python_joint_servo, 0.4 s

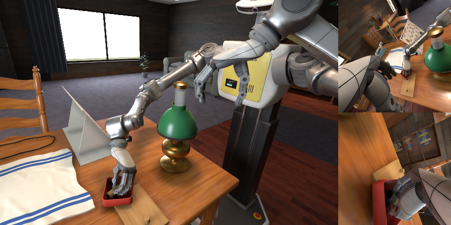R joints 51 30 -56 77 79 -45 -73, 738 -37 789, 48 12 -87, -23 97 1, 22, tips 15 31 134, 25 68 135, 7 69 134, -11 64 131. L joints 57 63 -20 131 89 -88 26, 538 192 1174, 0 0 -100, -66 75 0, 72, tips 11 -6 134, 25 -95 136, 6 -95 135, -11 -96 132. Torso joints 728. Base. Camera 914 454 1317, -57 -72 -40, -79 61 5
right.servo_j([0.898, 0.518, -0.972, 1.350, 1.385, -0.785, -1.273])
right.gripper.move(0.022)
right.move_thumb(0.015, 0.031, 0.134)
right.move_index(0.025, 0.068, 0.135)
right.move_middle(0.007, 0.069, 0.134)
right.move_ring(-0.011, 0.064, 0.131)
left.servo_j([0.994, 1.108, -0.354, 2.292, 1.553, -1.530, 0.455])
left.gripper.move(0.072)
left.move_thumb(0.011, -0.006, 0.134)
left.move_index(0.025, -0.095, 0.136)
left.move_middle(0.006, -0.095, 0.135)
left.move_ring(-0.011, -0.096, 0.132)
torso.move(0.728)
base.move(0.000, 0.000, 0.000)

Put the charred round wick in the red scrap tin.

right.servo_j([0.897, 0.518, -0.973, 1.349, 1.381, -0.782, -1.268])
right.gripper.move(0.024)
right.move_thumb(0.015, 0.029, 0.134)
right.move_index(0.025, 0.069, 0.135)
right.move_middle(0.007, 0.070, 0.134)
right.move_ring(-0.011, 0.065, 0.131)
left.move_thumb(0.011, -0.006, 0.133)
